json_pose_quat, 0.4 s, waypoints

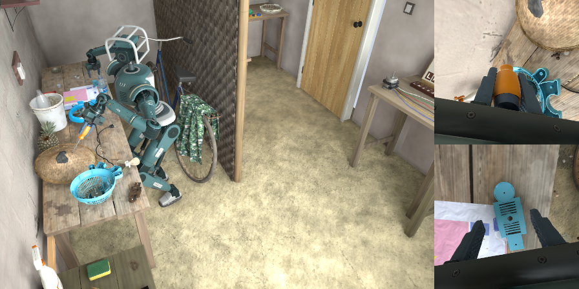R 116 -797 92, 4 -25 -97, -99 -11 -1, 70. L 446 332 308, 71 12 -69, -68 -14 -72, 30. Base. Camera 605 1932 1349, -42 -67 -62, -84 53 -1
{"right": {"position": [0.116, -0.797, 0.092], "rotation": [0.083, 0.738, -0.663, 0.099], "gripper": 0.070}, "left": {"position": [0.446, 0.332, 0.308], "rotation": [0.297, -0.710, 0.586, -0.255], "gripper": 0.030}, "base": [0.000, 0.000, 0.000]}

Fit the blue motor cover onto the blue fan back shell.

{"right": {"position": [0.114, -0.785, 0.021], "rotation": [0.085, 0.737, -0.663, 0.099], "gripper": 0.074}, "left": {"gripper": 0.000}}
